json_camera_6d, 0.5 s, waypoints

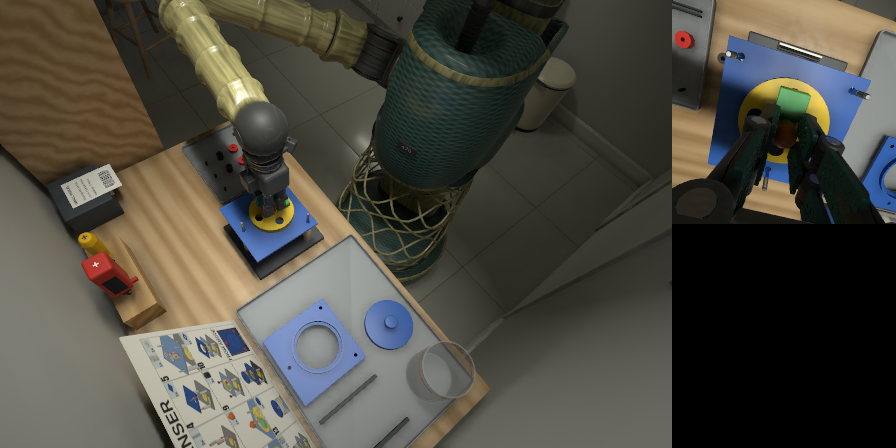R -142 -48 824, -9 46 88, 61 73 -32, 20. Camera 879, 9 -47 -88
{"arm": {"position": [-0.142, -0.048, 0.824], "rotation": [0.787, -0.512, 0.344, 0.610, 0.726, -0.317], "gripper": 0.020}}

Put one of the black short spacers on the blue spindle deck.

{"arm": {"position": [-0.142, -0.049, 0.825], "rotation": [0.787, -0.512, 0.343, 0.610, 0.726, -0.318], "gripper": 0.032}}
